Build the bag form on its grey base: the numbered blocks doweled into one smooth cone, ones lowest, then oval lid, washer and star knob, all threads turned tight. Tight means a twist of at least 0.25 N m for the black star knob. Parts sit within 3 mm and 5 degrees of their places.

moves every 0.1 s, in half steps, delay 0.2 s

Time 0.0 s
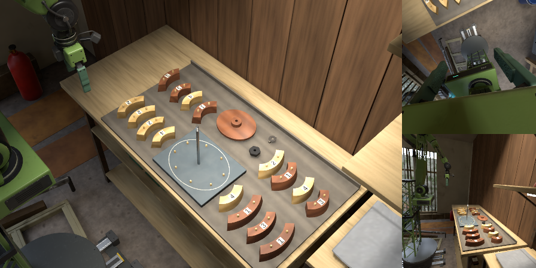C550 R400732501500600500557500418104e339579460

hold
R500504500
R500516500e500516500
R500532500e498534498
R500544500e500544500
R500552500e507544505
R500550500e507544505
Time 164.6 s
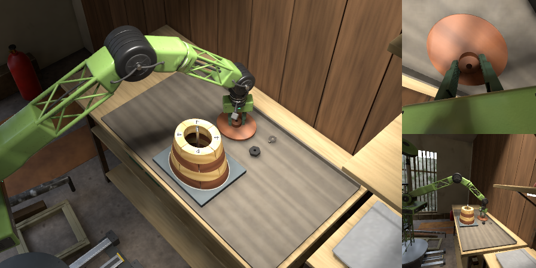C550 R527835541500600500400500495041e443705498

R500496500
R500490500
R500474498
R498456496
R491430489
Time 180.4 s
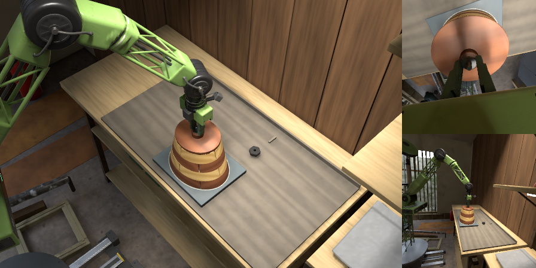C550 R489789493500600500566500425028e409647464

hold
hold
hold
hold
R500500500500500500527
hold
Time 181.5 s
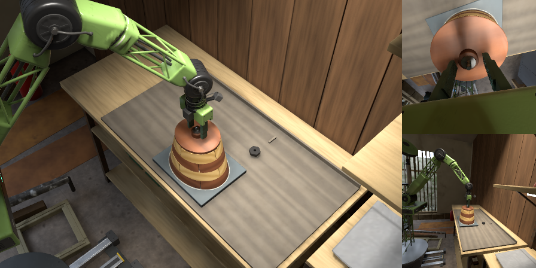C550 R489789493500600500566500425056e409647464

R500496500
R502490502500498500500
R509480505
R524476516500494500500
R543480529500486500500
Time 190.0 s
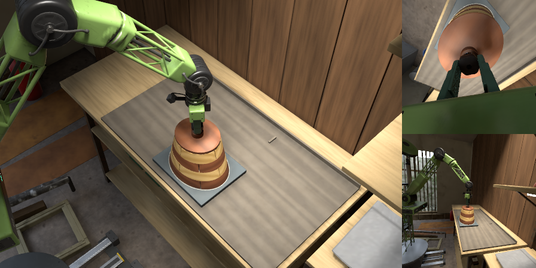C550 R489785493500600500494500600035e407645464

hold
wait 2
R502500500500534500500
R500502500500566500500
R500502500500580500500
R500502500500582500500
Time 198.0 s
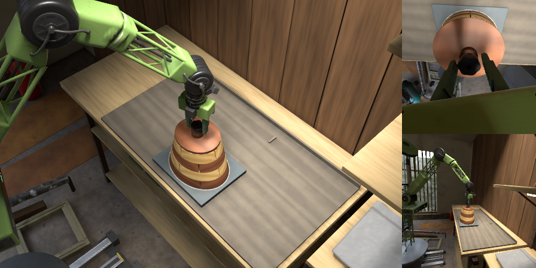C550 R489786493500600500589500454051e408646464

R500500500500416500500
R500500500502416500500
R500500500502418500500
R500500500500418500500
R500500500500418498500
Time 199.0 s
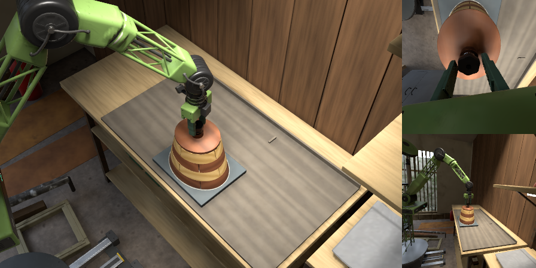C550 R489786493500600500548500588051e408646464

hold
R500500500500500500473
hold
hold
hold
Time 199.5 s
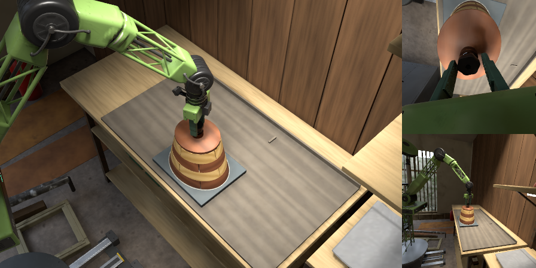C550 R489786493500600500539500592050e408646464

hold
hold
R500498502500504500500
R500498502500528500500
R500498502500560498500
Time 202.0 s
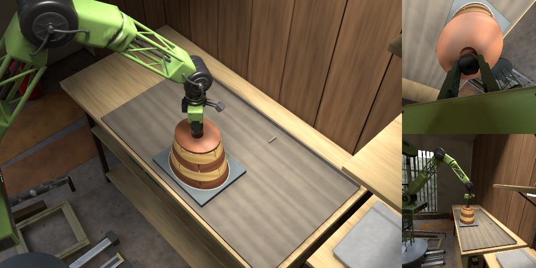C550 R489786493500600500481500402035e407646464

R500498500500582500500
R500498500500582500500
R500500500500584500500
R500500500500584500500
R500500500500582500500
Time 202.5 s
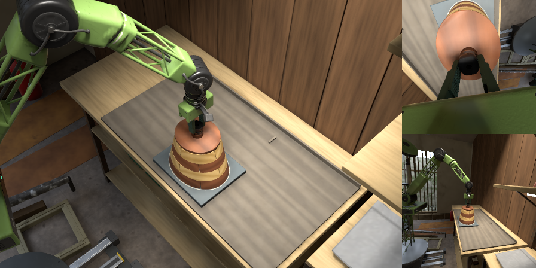C550 R489786493500600500422500437035e408646464

R500500500502582500500
R500500500502582500500
R500500500500582500500
R498500500500584500500
R498500500502584500500
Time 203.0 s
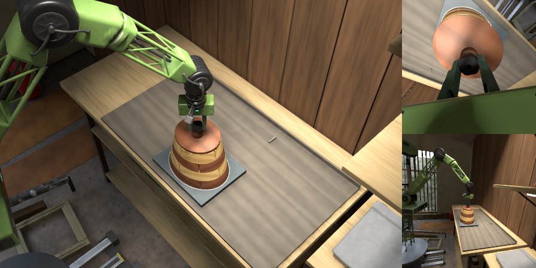C550 R489786493500600500400500510035e408646464

R498500498500582500500
R498500498500576500500
R498498500502548500500
R498498500500518500500
hold
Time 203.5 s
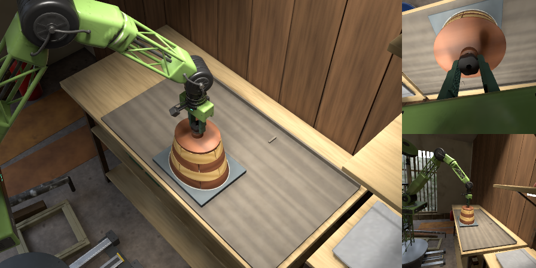C550 R489786493500600500434500575035e408646464

hold
R498498500500498500516
hold
hold
hold
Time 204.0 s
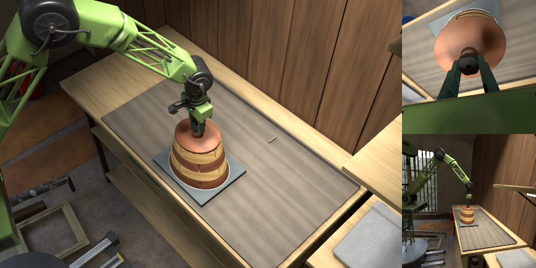C550 R489786493500600500441500581036e408646464

R500502500500494500500
R500500500500466500500
R500500500500436500500
R500500500500420500500
R500500500500416500500
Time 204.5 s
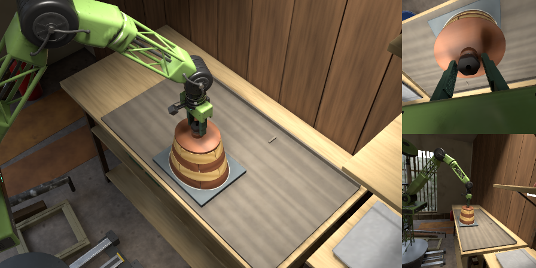C550 R489786493500600500432500574051e408646464

R500500500500418500500
R500500500500418500500
R500500500500418500500
R500500500500418500500
R500500500500418500500
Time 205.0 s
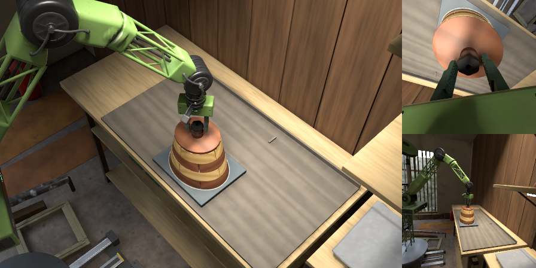C550 R489786493500600500400500507051e408646464

R500500500500418500500
R500500500500416500500
R500500500500416500500
R500500500500418500500
R500500500500418500500
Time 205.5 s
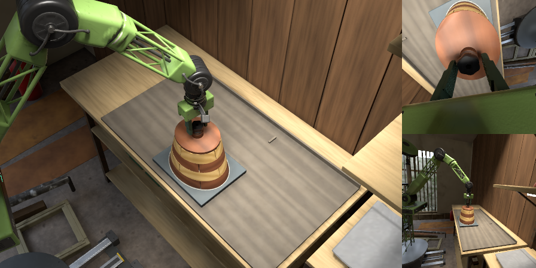C550 R489786493500600500424500435051e407646464

R500500500500418500500
R502500500500418500500
R502500500500418500500
R500500500500418500500
R500500500500418500500
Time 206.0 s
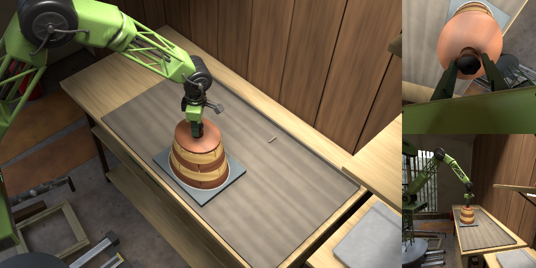C550 R489786493500600500491500400051e407646464

R500500500500418500500
R500500500500418500500
R500500500500416500500
R500500500498416500500
R500500500498418500500
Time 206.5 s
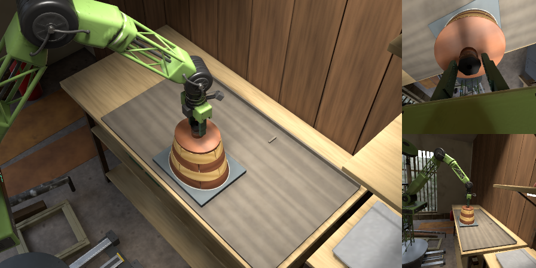C550 R489786493500600500563500423051e408646464

R500500500500418500500
R500500498500418500500
R500500500500418500500
R498500500500418500500
R500500500500418500500
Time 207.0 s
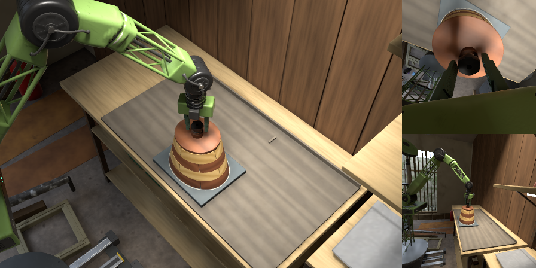C550 R489786493500600500599500489051e408646464

R500500500500418500500
R500500500500418500500
R500500500500416500500
R500500500500416500500
R500500500500428500500
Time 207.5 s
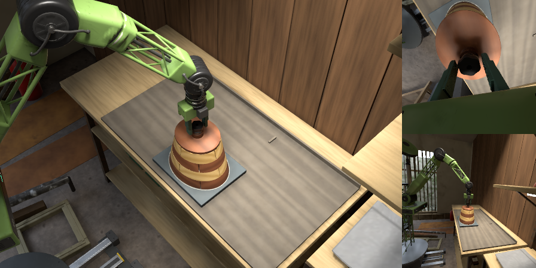C550 R489786493500600500579500562051e408646464

R500500500500460500500
hold
R500500500500498500500
hold
hold
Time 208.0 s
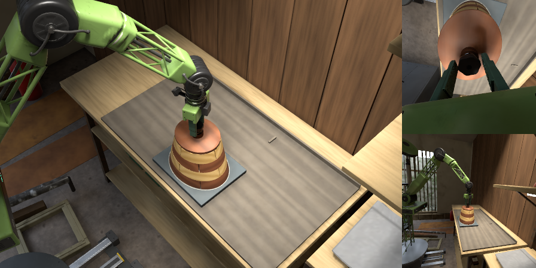C550 R489786493500600500540500592051e408646464

R500500500500502500473
hold
R500500500500500500500
hold
hold
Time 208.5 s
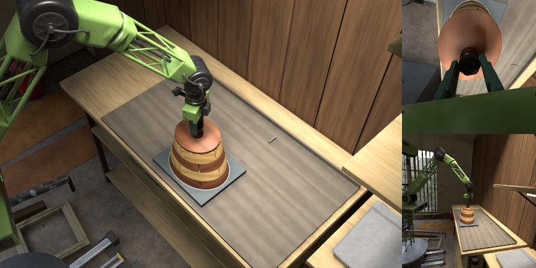C550 R489786493500600500540500592037e408646464

hold
R500500500500510500500
R500500500500540500500
R500500500500570500500
R500500500500582500500
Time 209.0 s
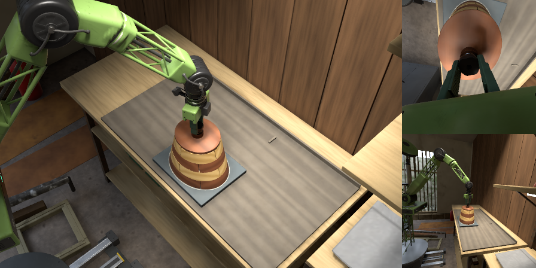C550 R489786493500600500542500591035e408646464

R500500500500582500500
R500500500500582500500
R500500500500582500500
R500500500500584500500
R500500498500584500500
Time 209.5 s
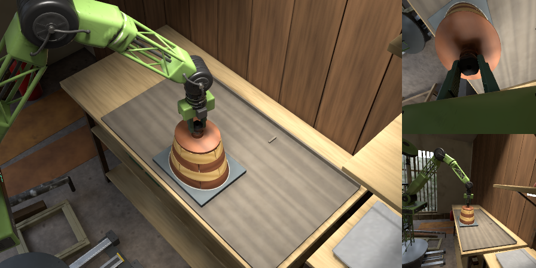C550 R489786493500600500591500541035e408646464

R500500498500582500500
R500500498500582500500
R498500500500582500500
R498500500500582500500
R498500498500584500500
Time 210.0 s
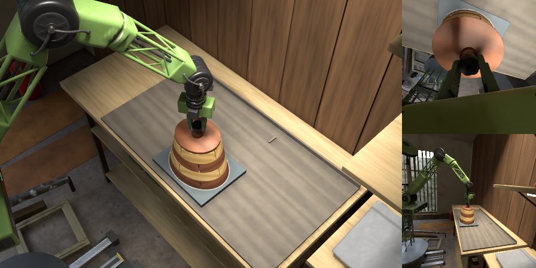C550 R489786493500600500594500465035e408646464

R498500498500584500500
R498500498500582500500
R498500500500582500500
R498500500500582500500
R498500500500582500500
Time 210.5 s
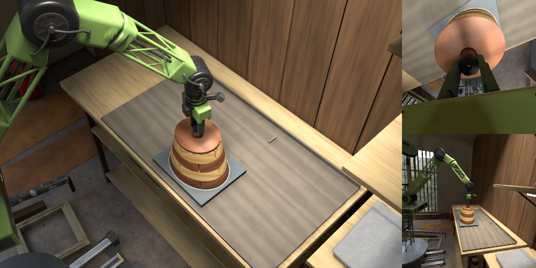C550 R489786493500600500542500409035e408646464

R498500500500584500500
R498500500500584500500
R498500500500582500500
R498500500500582500500
R498500500500582500500
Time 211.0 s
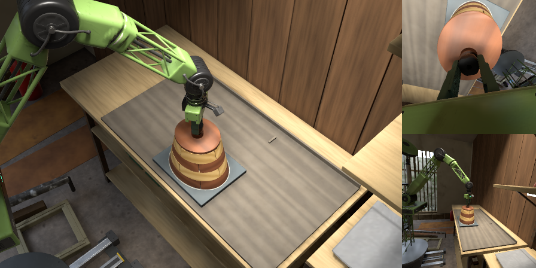C550 R489786493500600500467500406035e408646464

R498500500500584500500
R498500500500584500500
R498500502500582500500
R498500502500582500500
R498500502500582500500
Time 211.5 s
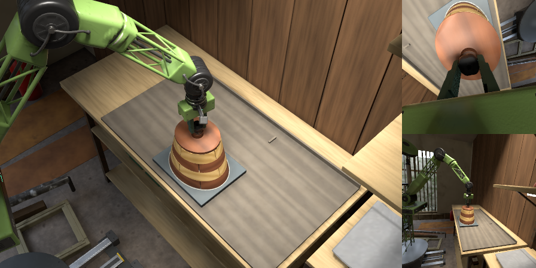C550 R489786493500600500410500456035e408646464

R498500502500582500500
R498500502500584500500
R500500502500584500500
R500500502500582500500
R500500502500582500500
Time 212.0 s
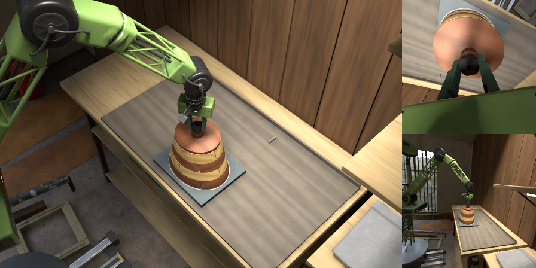C550 R489786493500600500405500531035e408646464

R500500502500568500500
R500500502500534500500
hold
hold
R500500502500500500516
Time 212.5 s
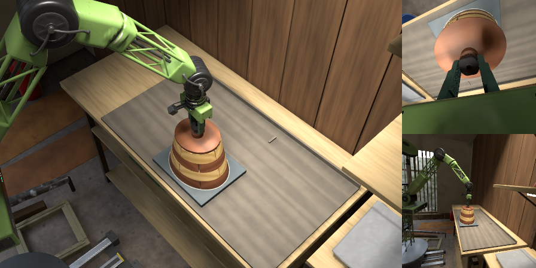C550 R489786493500600500440500580035e408646464

hold
hold
hold
R500500500500496500500
R500500500500468500500
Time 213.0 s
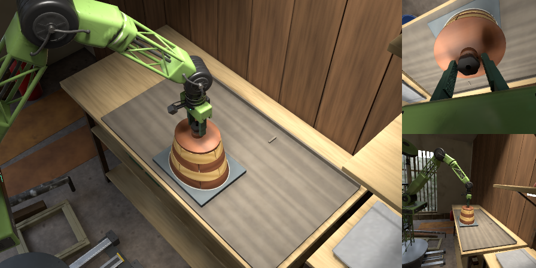C550 R489786493500600500441500581051e408646464

R500500500500436500500
R500500500500422500500
R500500500500418500500
R500500500500418500500
R500500498500418500500
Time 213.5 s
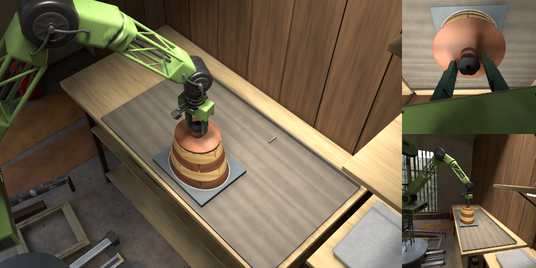C550 R489786493500600500415500552051e408646464

R500500500500418500500
R500500500500418500500
R500500500500416500500
R500500500500416500500
R500500500500418500500
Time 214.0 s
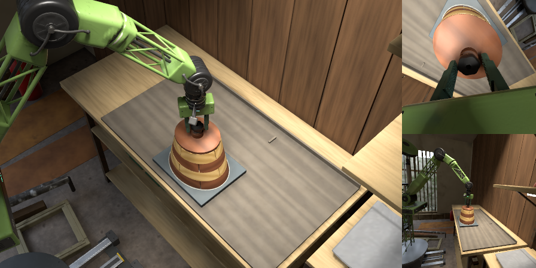C550 R489786493500600500403500478051e408646464

R500500500500418500500
R500500500500418500500
R500500500500418500500
R500500500500418500500
R500500500500418500500
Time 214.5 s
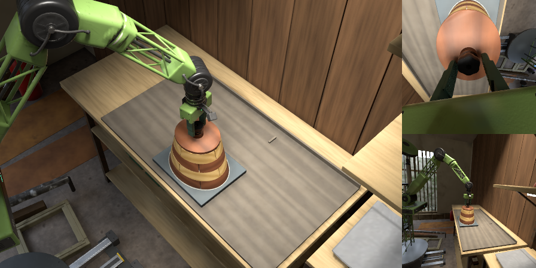C550 R489786493500600500446500416051e408646464

R500500500500418500500
R500500500500418500500
R502500500500416500500
R500500500500416500500
R500500500500418500500
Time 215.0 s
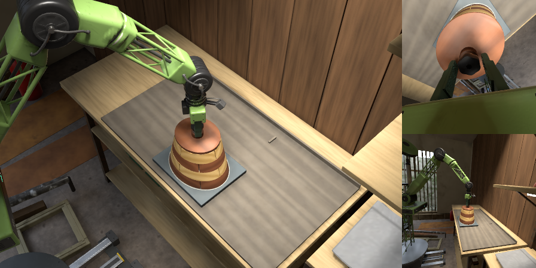C550 R489786493500600500520500402051e408646464

R500500500500418498500
R500500500500418498500
R500500500498418500500
R500500500498418500500
R500500500500418500500
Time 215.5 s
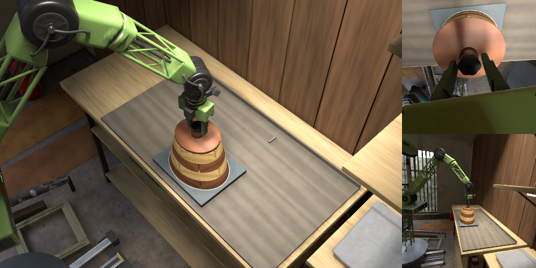C550 R489786493500600500583500444051e408646464

R500498500500418500500
R500500500500418500500
R500502500500416500500
R500500500500416500500
R500500500500418500500
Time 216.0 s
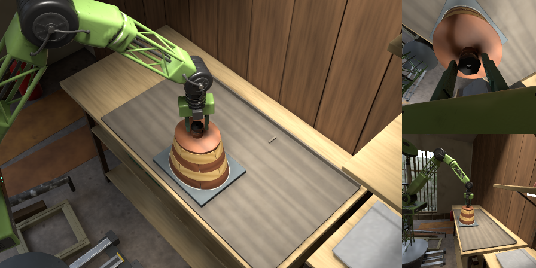C550 R489786493500600500598500518051e408646464

R500500500500418500500
R500500500500418500500
R500500500500426500500
R500500500500456500500
hold
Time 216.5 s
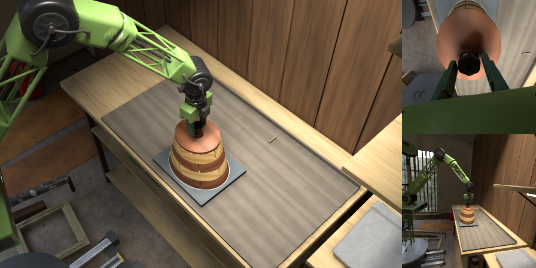C550 R489786493500600500557500582051e408646464

R500500500500498500500
hold
hold
R500500500500500500473
hold
hold
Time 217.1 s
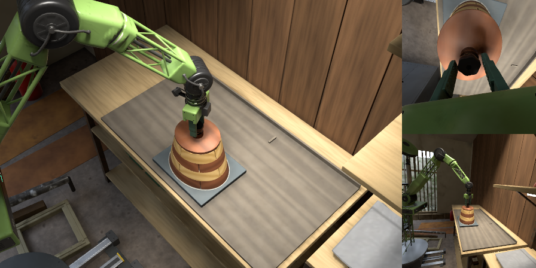C550 R489786493500600500540500592051e408646464

hold
hold
hold
R500498500500508500500
R500498500500538500500
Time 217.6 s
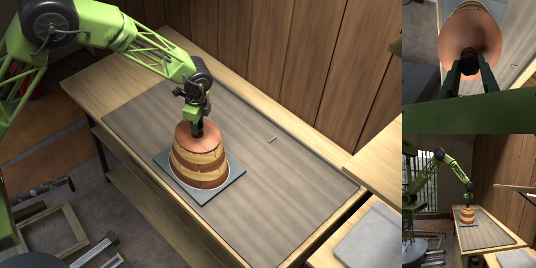C550 R489786493500600500540500592035e408646464

R500498500500568500500
R500500500500580500500
R500500500500582500500
R500500500500584500500
R500500500500584500500
